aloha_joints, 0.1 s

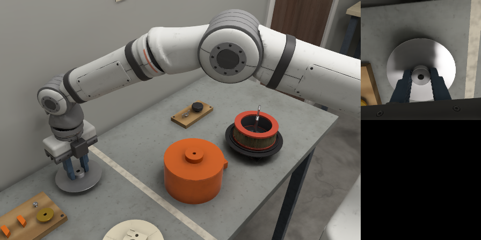R joints -29 69 50 0 60 29, 701 353 33, 1 1 -100, 0 -100 -1, 29. Torso joints 589. Base. Camera 126 614 632, 53 -59 -60, -74 -68 1
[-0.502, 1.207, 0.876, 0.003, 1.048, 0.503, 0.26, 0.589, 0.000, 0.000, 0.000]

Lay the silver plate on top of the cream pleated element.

[-0.476, 1.052, 1.097, 0.004, 0.984, 0.476, 0.19, 0.589, 0.000, 0.000, 0.000]
